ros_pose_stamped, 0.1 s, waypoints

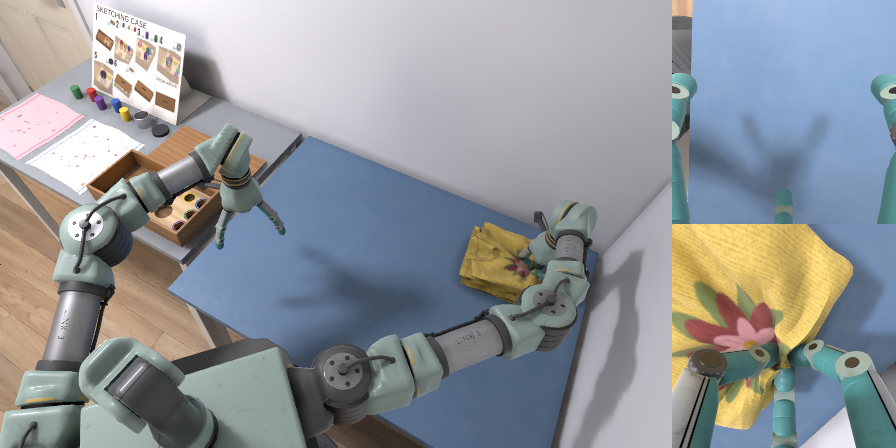R 238 -825 58, 7 -10 -99, -65 -76 3, 3, tips 0 -11 144, 7 5 143, -7 5 143. L 501 -146 199, 0 0 -100, 100 -3 0, 142, tips 0 82 146, 71 -41 146, -71 -41 146. Base. Camera -152 -132 1016, 57 -20 -79, -32 -95 1
right_pose: {position: {x: 0.2378, y: -0.8253, z: 0.0579}, orientation: {x: 0.936, y: -0.347, z: 0.052, w: 0.036}}
right_gripper: {position: 0.0032}
right_thumb: {thumb_x: 0.0000, thumb_y: -0.0105, thumb_z: 0.1436}
right_index: {index_x: 0.0075, index_y: 0.0053, index_z: 0.1433}
right_middle: {middle_x: -0.0075, middle_y: 0.0051, middle_z: 0.1432}
left_pose: {position: {x: 0.5006, y: -0.1460, z: 0.1994}, orientation: {x: -0.718, y: -0.696, z: 0.000, w: 0.001}}
left_gripper: {position: 0.1421}
left_thumb: {thumb_x: 0.0000, thumb_y: 0.0819, thumb_z: 0.1462}
left_index: {index_x: 0.0713, index_y: -0.0407, index_z: 0.1464}
left_middle: {middle_x: -0.0712, middle_y: -0.0411, middle_z: 0.1463}
base: {forward: 0.0000, left: 0.0000, turn_left: 0.000}

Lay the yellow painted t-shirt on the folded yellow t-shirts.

right_pose: {position: {x: 0.2333, y: -0.8323, z: 0.0579}, orientation: {x: 0.936, y: -0.347, z: 0.052, w: 0.036}}
right_gripper: {position: 0.0130}
right_thumb: {thumb_x: 0.0000, thumb_y: 0.0079, thumb_z: 0.1325}
right_index: {index_x: -0.0154, index_y: -0.0089, index_z: 0.1243}
right_middle: {middle_x: 0.0155, middle_y: -0.0089, middle_z: 0.1243}
left_pose: {position: {x: 0.5002, y: -0.1458, z: 0.1994}, orientation: {x: -0.715, y: -0.699, z: 0.001, w: 0.000}}
left_thumb: {thumb_x: 0.0000, thumb_y: 0.0818, thumb_z: 0.1462}
left_index: {index_x: 0.0713, index_y: -0.0406, index_z: 0.1465}
left_middle: {middle_x: -0.0711, middle_y: -0.0414, middle_z: 0.1464}
base: {forward: -0.0001, left: -0.0001, turn_left: 0.000}
